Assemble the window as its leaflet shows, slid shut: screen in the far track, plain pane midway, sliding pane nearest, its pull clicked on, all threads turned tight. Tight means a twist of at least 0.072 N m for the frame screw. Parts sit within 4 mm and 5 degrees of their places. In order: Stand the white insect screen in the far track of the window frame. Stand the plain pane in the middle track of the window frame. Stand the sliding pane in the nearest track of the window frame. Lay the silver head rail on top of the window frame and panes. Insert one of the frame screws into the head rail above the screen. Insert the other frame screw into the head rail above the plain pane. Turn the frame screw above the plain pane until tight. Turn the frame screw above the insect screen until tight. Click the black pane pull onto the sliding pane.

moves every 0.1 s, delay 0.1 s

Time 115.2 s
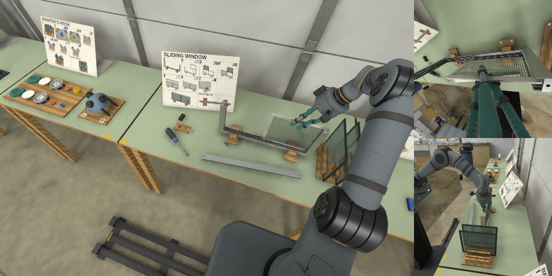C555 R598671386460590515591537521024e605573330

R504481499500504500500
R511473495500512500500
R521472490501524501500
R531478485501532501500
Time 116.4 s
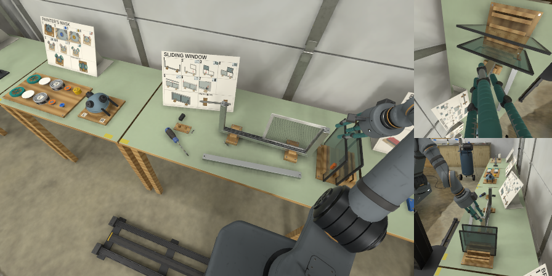C555 R637659367500589545552539424036e606553304

R534502482500527499500
R526502486500520499500
R517501491500510499500
R510501495499503500500
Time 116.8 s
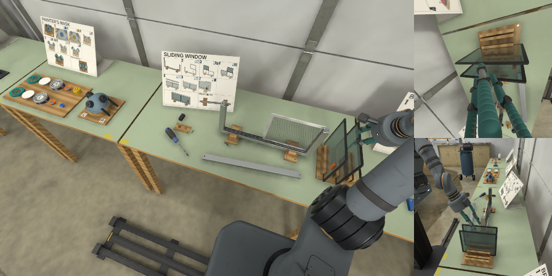C555 R651660359516589543522539411036e607552301

R505500498499501500500
R501500500
hold
hold
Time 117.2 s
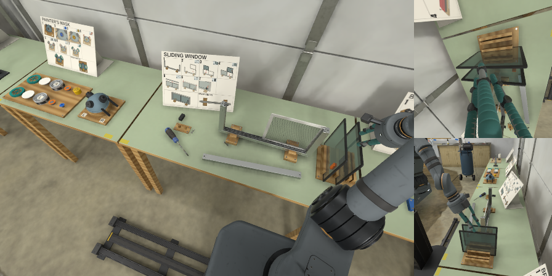C555 R653660358517589542521538410036e607552301

hold
hold
hold
R503510504
R505519507
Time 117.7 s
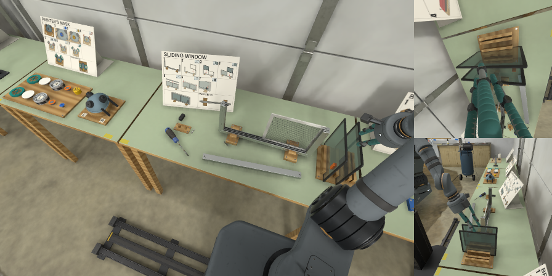C555 R653660359517589542521538410036e607552301

R505523507501499500500
R504521505
R502516503
R501511502
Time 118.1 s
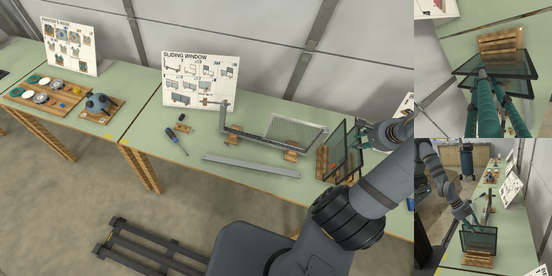C555 R655670361516589543522539410036e613558306

R500506501
hold
hold
R500500499499500500464
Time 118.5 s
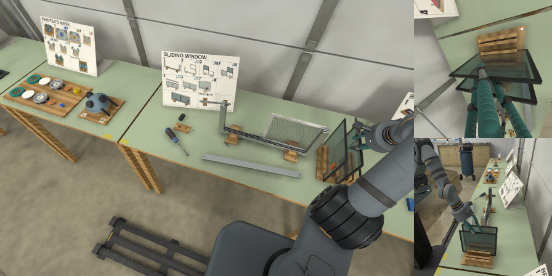C555 R655672362517589543522539411036e614560307

hold
hold
hold
hold
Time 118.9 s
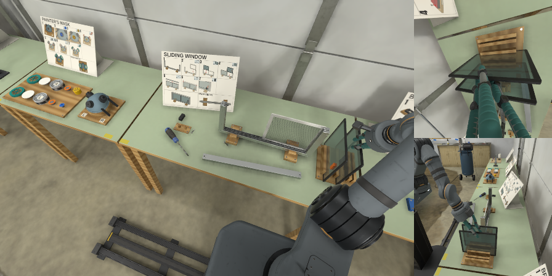C555 R655672362517589542522538410018e614560307

hold
hold
hold
hold
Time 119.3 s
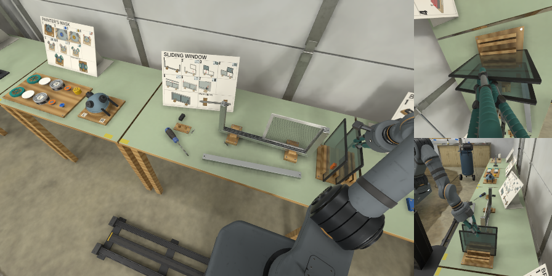C555 R655672362517589542522538410011e614560307

hold
hold
hold
R500488501501500500500
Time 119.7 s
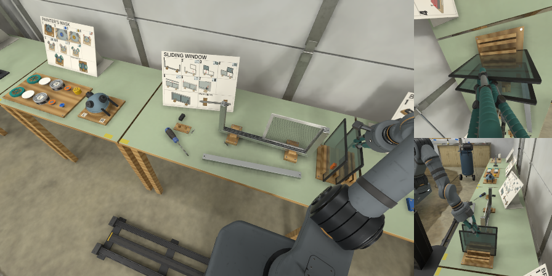C555 R655672362517589542522538410010e614560307

R500475501
R499462500
R500453500
R500449500
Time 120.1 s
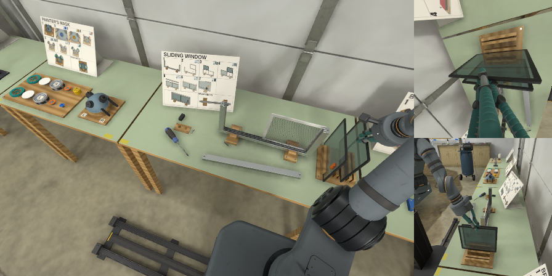C555 R655657362516589542522539410010e608553302

R501448499
R501448500
R501447500
R500447501
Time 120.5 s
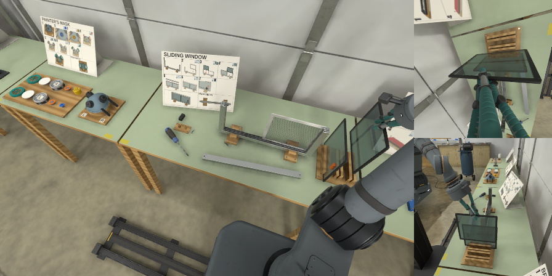C555 R655638361516589542521538410010e601548297

R500448501
R497452502
R492458504501498499500
R479473510501491499500
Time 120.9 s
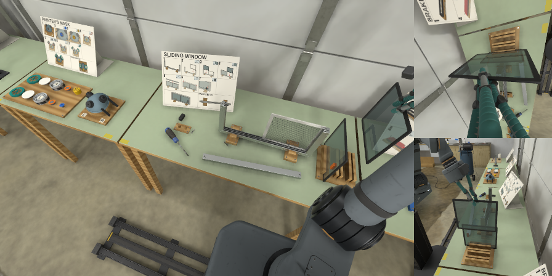C555 R654616361516589542522538410010e597545293

R467488515501485500500
R460497517500482500500
R457500517500482501500
R457501517500482501500
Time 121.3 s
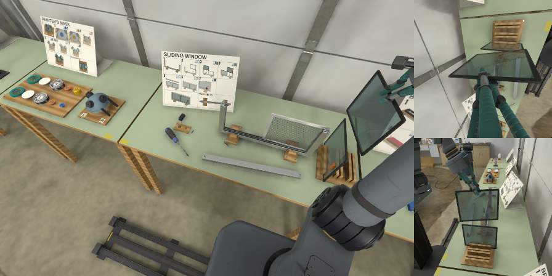C555 R637612368505589545544538419010e591544293

R457501516500482500500
R457501516500482500500
R458501516499482500500
R458501517499482501500
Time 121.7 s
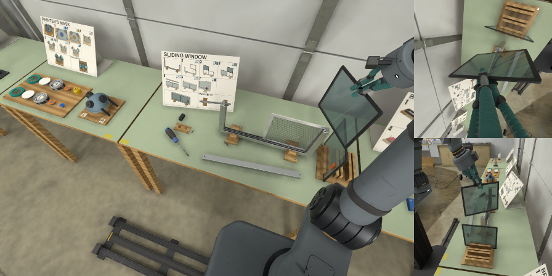C555 R620613375495589545562538432010e588544294

R458501517500482501500
R458501516501483500500
R457501515500483500500
R457501515500482501500
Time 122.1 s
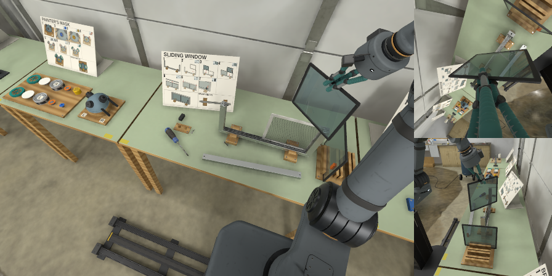C555 R601613382483589541579538451010e586544299

R458501516500482501500
R458501516500483500500
R458501516500483500500
R457501516501482500500
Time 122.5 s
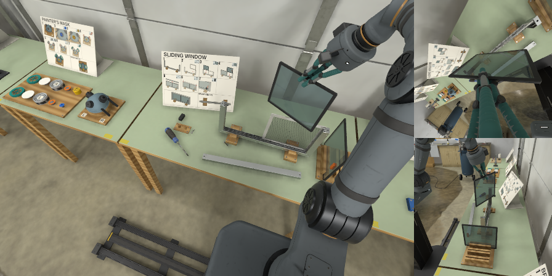C555 R583614389472590534589538474010e583547307

R458501516501482500500
R459501515500483501500
R459501515500483501500
R458501516501482500500
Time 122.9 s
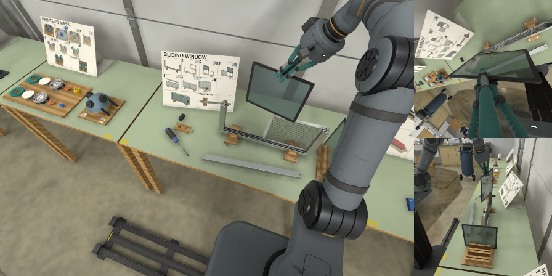C555 R564615396463590524592538499010e579552319

R460501515501483500500
R470501511500488501500
R483500506500494501500
R494499503501497500500
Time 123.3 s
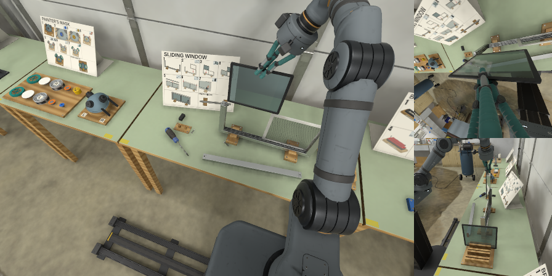C555 R548616401459590515590538519010e573561332

R499498500501499500500
hold
hold
hold
hold
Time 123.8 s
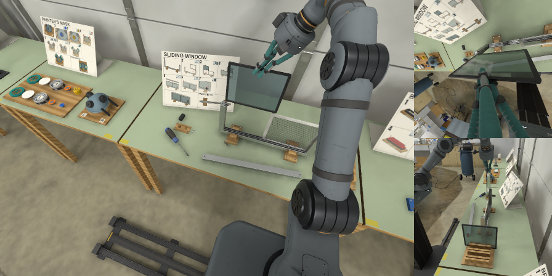C555 R548616402459590516590538520010e572561333

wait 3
R500501500
R501504500
R501505500
R500504499499500500500
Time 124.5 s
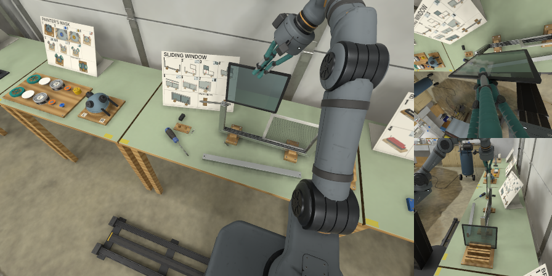C555 R548617402459590516590538521010e572561333

R500503499
R500504500
R500504500
R500504499
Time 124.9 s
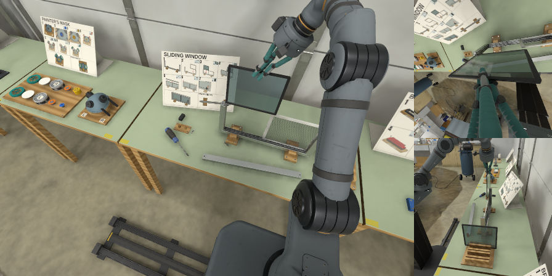C555 R548619402459590515590538520010e572562333

R501504499
R500504499
R500504500
R500504500
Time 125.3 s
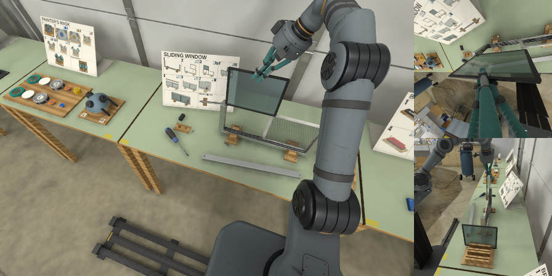C555 R548621402459590515590538520010e572561332

hold
hold
R500499499
hold
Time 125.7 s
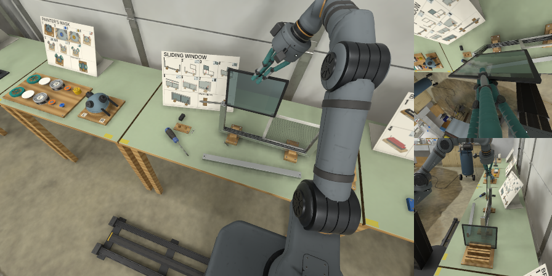C555 R548623402459590515590538520010e572561332

hold
R500518500
R501536500
R501543499
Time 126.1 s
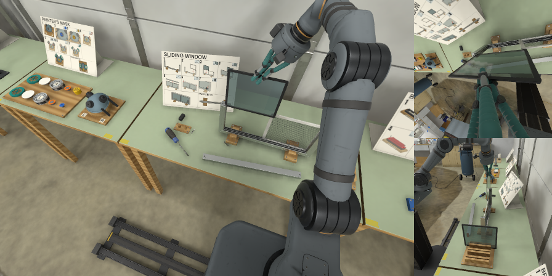C555 R548626402459590515590538520010e572561332

R501543499
R500542499500499500500
R500542499
R501543498
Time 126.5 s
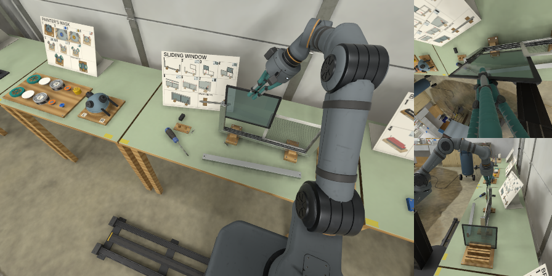C555 R548645402458590515590539521010e574563334

R500541498
R500529498
R500517498
R500507499
